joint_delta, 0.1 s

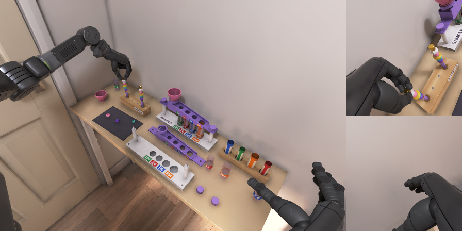R joints 0 32 4 131 -147 41 -105, 470 -213 337, 58 76 -29, 81 -53 24, 96, tips 15 -12 123, 21 106 124, 4 106 125, -13 107 122, -28 104 102. L joints 36 53 -10 62 70 -70 -37, 520 535 161, -1 0 -100, -95 32 1, 3, tips 16 -37 124, 24 -54 125, 6 -56 125, -10 -41 60, -21 -41 54. Torso joints 387. Base. Camera 189 -222 659, 47 56 -68, 77 -64 2

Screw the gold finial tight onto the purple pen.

L626468457323563394203497t499490497i499506498m500505498r500500498l500500498 B500500500
